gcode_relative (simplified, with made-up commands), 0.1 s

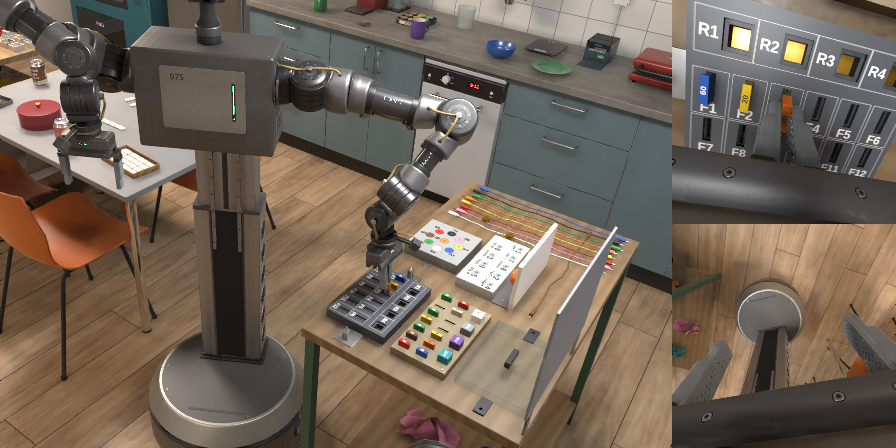R 378 -200 355, 0 0 -100, 0 -100 0, 110. L 252 502 44, 8 12 -99, 87 -50 1, 8. Base. Camera 1693 430 1169, -83 -4 -55, -9 99 6

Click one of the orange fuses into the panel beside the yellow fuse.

T2 G91 G1 X0.3 Y-0.3 Z-5.0 A0.1 B0.2 C-0.2 S0.0
